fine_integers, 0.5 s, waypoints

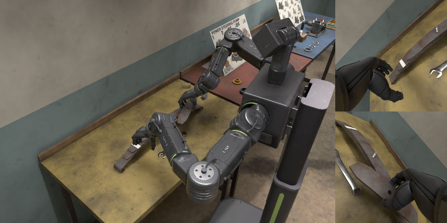R 429 -17 123, -1 0 -100, 98 22 -1, 39, tips 14 14 104, 17 65 105, 3 65 106, -11 65 102, -23 61 92. L 431 333 162, 0 0 -100, -100 10 0, 58, tips 13 -4 105, 18 -75 105, 3 -75 105, -11 -75 102, -23 -76 92. Base. Camera -122 1065 1038, 42 -67 -61, -85 -53 1
42881,-1679,12301,-19592,-24491,89,3890,1353,1372,10439,1680,6529,10549,305,6514,10553,-1077,6496,10187,-2313,6086,9158,43096,33314,16183,21096,-23248,-11,5814,1274,-411,10456,1798,-7486,10536,297,-7484,10545,-1070,-7546,10242,-2330,-7557,9154,0,0,0

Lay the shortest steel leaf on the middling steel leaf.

43655,7667,13238,-23853,-20386,-57,2391,1353,4770,9338,1779,4527,10049,360,5424,10252,-1031,6103,10136,-2307,6072,9157,43041,33385,16164,21089,-23249,6,5858,1285,-461,10453,1793,-7513,10530,302,-7530,10542,-1065,-7569,10239,-2335,-7638,9162,-5,4,2
